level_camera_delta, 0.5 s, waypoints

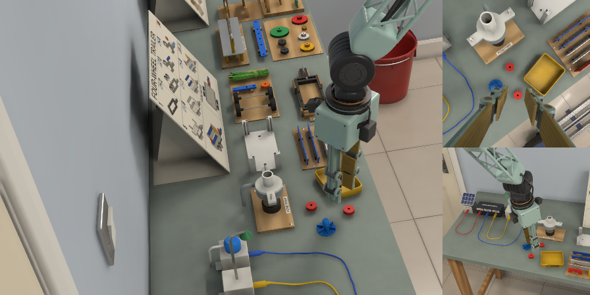R 113 1112 1210, -8 99 6, 64 0 77, 43. Camera 1196, -9 62 78, 99 14 0

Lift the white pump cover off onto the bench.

R403436519522501526500
